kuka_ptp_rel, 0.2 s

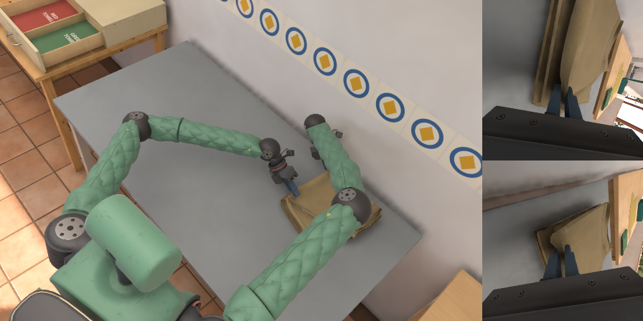R joints 101 16 -122 63 -88 110 -119, 939 -225 58, -26 -65 -71, -26 -66 70, 8. L joints 80 27 -85 98 -77 50 -134, 764 -154 58, -6 -72 -69, -26 -66 71, 9. Torso joints 537. Base. Camera -157 -370 1389, 55 28 -79, 55 -83 9

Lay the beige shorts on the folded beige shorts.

R: PTP_REL {A1 -0.25, A2 -0.23, A3 0.01, A4 -0.30, A5 -0.04, A6 -0.09, A7 0.02}
R: GRIP(6.2)
L: PTP_REL {A1 -0.21, A2 0.02, A3 -0.03, A4 -0.12, A5 -0.05, A6 -0.06, A7 -0.23}
L: GRIP(5.2)
